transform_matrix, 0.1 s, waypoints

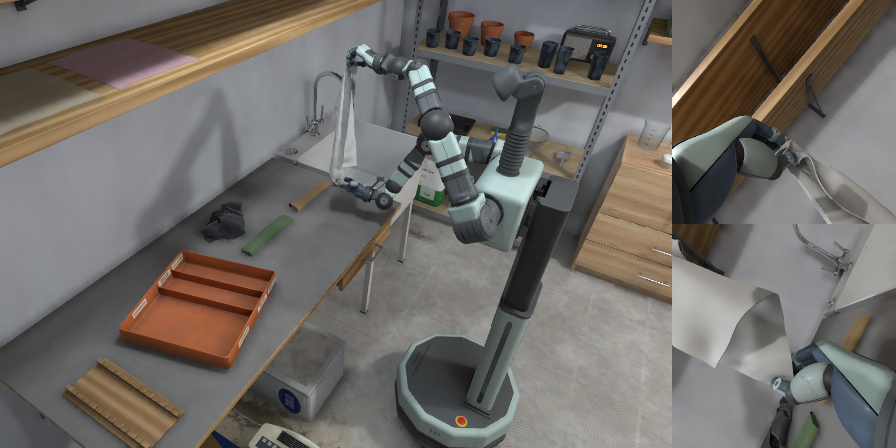R 659 -15 1032, 61 69 39, 79 -59 -18, 0, tips 13 38 102, 17 47 104, 3 47 104, -10 46 102. L 649 -68 1480, 77 -11 -63, -62 12 -78, 0, tips 14 -39 102, 19 -49 106, 4 -49 104, -10 -39 100. Base. Camera -105 1323 2039, 39 -68 -62, -86 -52 3
right matrix: -0.106 0.789 0.605 0.659 -0.421 -0.587 0.691 -0.015 0.901 -0.182 0.394 1.032; gripper: 0.000; thumb: 0.013 0.038 0.102; index: 0.017 0.047 0.104; middle: 0.003 0.047 0.104; ring: -0.010 0.046 0.102
left matrix: -0.161 -0.615 0.772 0.649 -0.987 0.116 -0.113 -0.068 -0.020 -0.780 -0.626 1.480; gripper: 0.000; thumb: 0.014 -0.039 0.102; index: 0.019 -0.049 0.106; middle: 0.004 -0.049 0.104; ring: -0.010 -0.039 0.100
base: 0.000 0.000 0.000

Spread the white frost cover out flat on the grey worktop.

right matrix: -0.106 0.789 0.605 0.658 -0.421 -0.587 0.691 -0.015 0.901 -0.182 0.395 1.031; thumb: 0.012 0.030 0.104; index: 0.017 0.050 0.105; middle: 0.003 0.047 0.105; ring: -0.010 0.045 0.102
left matrix: -0.166 -0.612 0.773 0.649 -0.986 0.121 -0.116 -0.069 -0.022 -0.782 -0.623 1.480; thumb: 0.018 -0.066 0.085; index: 0.016 -0.025 0.094; middle: 0.004 -0.041 0.100
